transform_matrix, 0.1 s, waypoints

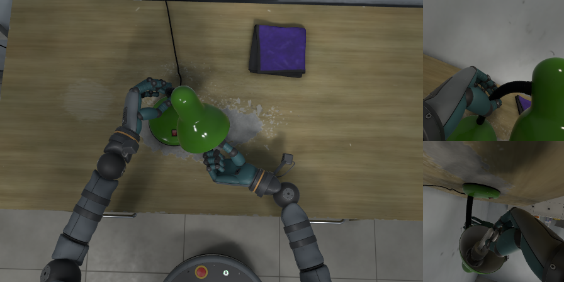R 518 22 129, 59 60 53, -6 69 -72, 8, tips 17 30 124, 15 63 125, 7 44 69, -9 40 61, -20 39 55. L 631 127 151, 49 -79 -37, -87 -44 -22, 16, tips 15 -29 124, 21 -60 126, 4 -60 125, -12 -56 121, -28 -56 109. Camera 304 15 1177, 20 0 -98, 3 -100 0
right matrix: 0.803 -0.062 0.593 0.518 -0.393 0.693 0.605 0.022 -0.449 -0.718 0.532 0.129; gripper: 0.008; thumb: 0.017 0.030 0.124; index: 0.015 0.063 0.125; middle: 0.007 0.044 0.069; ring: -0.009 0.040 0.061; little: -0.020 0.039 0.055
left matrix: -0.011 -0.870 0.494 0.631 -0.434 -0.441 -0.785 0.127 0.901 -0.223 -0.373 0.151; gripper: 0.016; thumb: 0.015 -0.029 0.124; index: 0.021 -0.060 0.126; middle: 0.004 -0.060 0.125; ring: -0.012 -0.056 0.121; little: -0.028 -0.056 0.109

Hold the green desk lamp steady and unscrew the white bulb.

right matrix: 0.751 0.288 0.594 0.518 -0.654 0.449 0.609 0.022 -0.091 -0.846 0.526 0.128; gripper: 0.000; thumb: 0.018 0.052 0.116; index: 0.019 0.043 0.117; middle: 0.007 0.044 0.066; ring: -0.009 0.040 0.058; little: -0.020 0.039 0.053
left matrix: -0.015 -0.872 0.488 0.631 -0.433 -0.435 -0.790 0.127 0.901 -0.223 -0.371 0.150; gripper: 0.002; thumb: 0.018 -0.064 0.108; index: 0.020 -0.039 0.117; middle: 0.004 -0.050 0.120; ring: -0.011 -0.050 0.119; little: -0.028 -0.057 0.109
